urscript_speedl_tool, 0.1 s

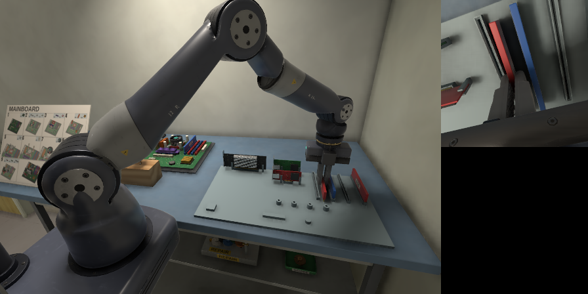R 285 385 542, 0 100 0, 96 0 -30, 5. Base. Camera 424, -3 42 91, 100 7 0

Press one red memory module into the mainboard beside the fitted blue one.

speedl(in_tool([0.002, -0.010, -0.059, 0.00, 0.00, 0.00]), a=5)
rq_move(255)
set_base([0.000, 0.000, 0.00])
